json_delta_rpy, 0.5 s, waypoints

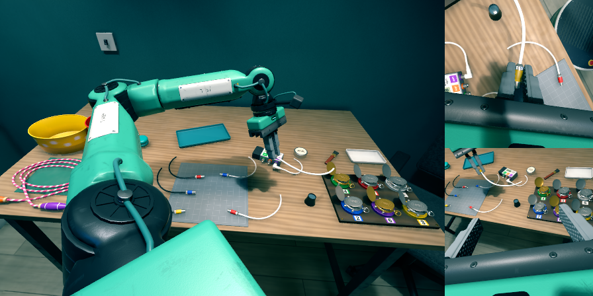R 544 -10 334, 23 84 -48, 96 -28 -3, 110. L 491 393 177, 7 -39 -92, -98 -19 1, 11. Camera 102 73 582, 43 65 -63, 83 -55 0

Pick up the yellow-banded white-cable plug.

{"right": {"position": {"x": -0.2, "y": -0.1, "z": 0.1}, "rotation": {"roll": 0.1, "pitch": -0.1, "yaw": 0.0}}, "left": {"position": {"x": 39.5, "y": -73.0, "z": -41.4}, "rotation": {"roll": 0.0, "pitch": 0.1, "yaw": -24.2}, "grip": 0.00}}
